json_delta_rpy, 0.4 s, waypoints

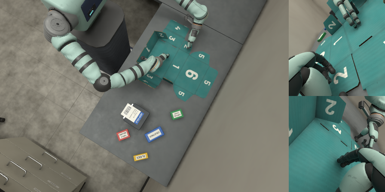R 500 1 813, 2 3 -100, 27 96 4, 81, tips 13 -11 103, 17 90 104, 4 90 106. L 600 192 803, 6 -20 -98, -26 94 -21, 26, tips 13 -13 90, 13 -66 92, 5 -37 63. Base. Camera 612 -402 1888, -8 14 -99, 87 50 0

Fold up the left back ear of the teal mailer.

{"right": {"position": {"x": 0.0, "y": -0.4, "z": -15.7}, "rotation": {"roll": -1.3, "pitch": 0.9, "yaw": -0.2}, "thumb": {"thumb_x": 2.1, "thumb_y": 6.4, "thumb_z": 1.3}, "index": {"index_x": -0.1, "index_y": -0.1, "index_z": 0.0}, "middle": {"middle_x": -3.1, "middle_y": 5.0, "middle_z": -0.1}}, "left": {"position": {"x": 1.9, "y": -11.2, "z": 18.4}, "rotation": {"roll": 0.0, "pitch": 0.5, "yaw": 0.0}, "thumb": {"thumb_x": 1.0, "thumb_y": -0.5, "thumb_z": -0.1}, "index": {"index_x": -0.4, "index_y": 0.1, "index_z": 0.2}, "middle": {"middle_x": 0.3, "middle_y": -0.1, "middle_z": 0.7}}}
